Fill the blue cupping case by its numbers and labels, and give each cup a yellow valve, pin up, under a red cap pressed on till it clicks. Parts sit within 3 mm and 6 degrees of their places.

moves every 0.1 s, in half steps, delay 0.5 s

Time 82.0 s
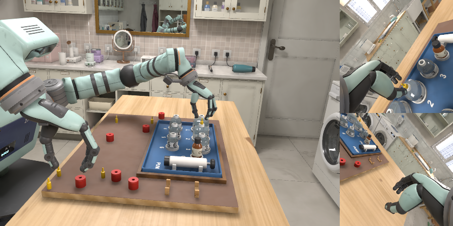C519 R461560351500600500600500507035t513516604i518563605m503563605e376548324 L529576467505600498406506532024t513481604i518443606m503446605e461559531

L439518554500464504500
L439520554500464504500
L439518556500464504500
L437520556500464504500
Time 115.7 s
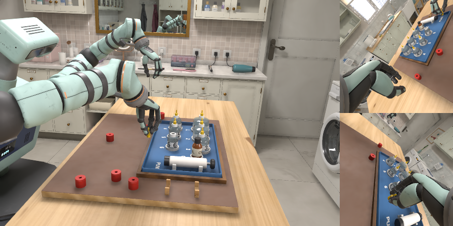C519 R492579439503600503570496571002t512531604i518547606m503544604e430543362 L484560533500600500409500542017t512475604i518445606m503446605e408552577

R504498500502502498500
hold
hold
hold
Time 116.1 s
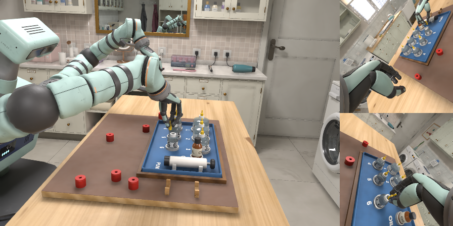C519 R504578448503600504574495567002t512531604i518547606m503544604e436544374 L484560533500600500409500542017t512475604i518445606m503446605e408552577

hold
R498504498
R498512498
R498514498
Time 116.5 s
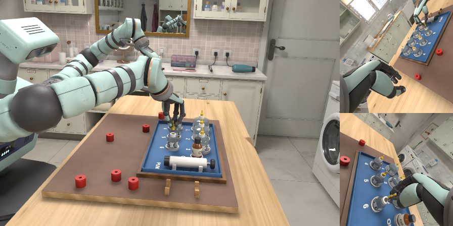C519 R505579448504600504575494566002t512531604i519546606m503544604e437545376 L484560533500600500409500542017t512475604i518445606m503446605e408552577

R498512498
R498510498
R496510498
hold
hold
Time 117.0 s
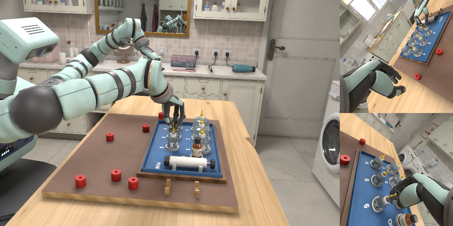C519 R505581449504600504575494566002t512531604i519546606m503544604e437546376 L484560533500600500409500542017t512475604i518445606m503446605e408552577

R498496498
hold
Rt503507498i499493497 L498498496t500503500i500498499m500497500
R496498498t501502499i499498499 L501508492500498500500t500509500i500493499m500492500
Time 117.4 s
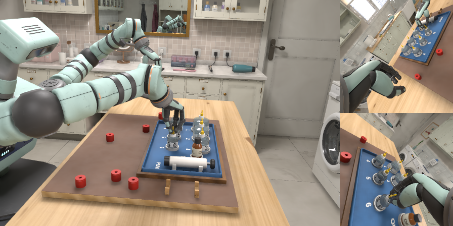C519 R505584449504600504575494566002t512531604i519546606m503544604e438547375 L484560533500600500409500542017t512475604i518445606m503446605e408552577

Rt500499500i500501500m500501500 L509520487500494500500t500509500i500492500m500491500
R498498498t500499500i500501500m500502500 L518540476500488500500
Rt500498500i500501500m500503500 L525560466500484500500
R498496498t500498500i500502500m500503500 L531572463500482498500
R498490498t500494500i500507500m500507501 L530574461500482498500
R496476498t500495500i500506499m500507501 L525576466500484500500
